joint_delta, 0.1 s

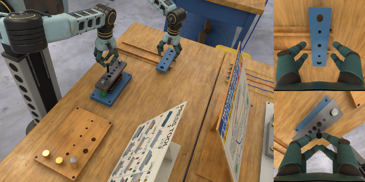R joints 108 17 -106 105 -76 75 34, 392 3 157, 0 0 -100, -64 -77 0, 11, tips 19 -14 130, 19 13 131, -19 6 128, -19 -6 129. L joints 90 40 -107 61 -82 74 21, 587 314 63, 0 0 -100, 100 1 0, 66, tips 19 41 131, 19 -41 131, -19 -41 131, -19 41 131. Torso joints 743. Camera 791 -629 803, -24 62 -74, 90 43 7

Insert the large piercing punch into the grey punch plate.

R489514487492487493478489t500508497i500486494m500494498r500505497 L500501500500500500500501i500499500m500499500r500500500
